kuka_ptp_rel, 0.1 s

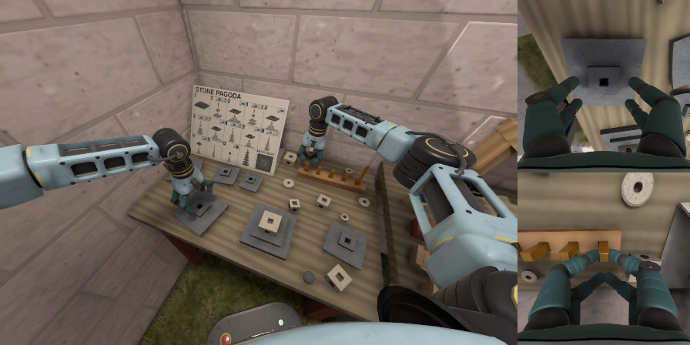R joints 81 44 -84 62 85 -87 -37, 586 -337 769, 0 0 -100, 58 82 0, 8, tips 19 -12 130, 19 13 131, -19 7 128, -19 -4 128. L joints 102 29 -112 94 -80 73 13, 489 105 777, 0 0 -100, 67 -75 0, 66, tips 19 41 131, 19 -41 132, -19 -41 132, -19 41 131. Torso joints 553. Base. Camera 132 -19 1253, 66 -16 -74, -23 -97 0

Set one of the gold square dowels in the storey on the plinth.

R: PTP_REL {A1 1.17, A2 0.88, A3 0.62, A4 2.17, A5 0.20, A6 -1.81, A7 1.24}
R: GRIP(0.0)
L: GRIP(66.1)
